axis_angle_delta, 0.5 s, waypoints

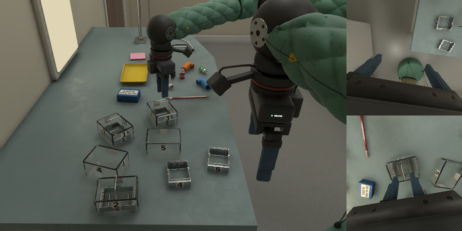R 876 -187 121, 0 0 -100, -50 87 0, 30. L 640 276 280, 0 0 -100, 0 -100 0, 110. Camera 744 686 615, 9 -82 -56, -99 -11 0

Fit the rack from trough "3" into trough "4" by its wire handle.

right position: 0.4 0.0 -5.6; rotation: 0.54 -0.16 -0.82 0.4
left position: 0.0 0.0 0.0; rotation: 0.64 -0.75 0.13 0.1
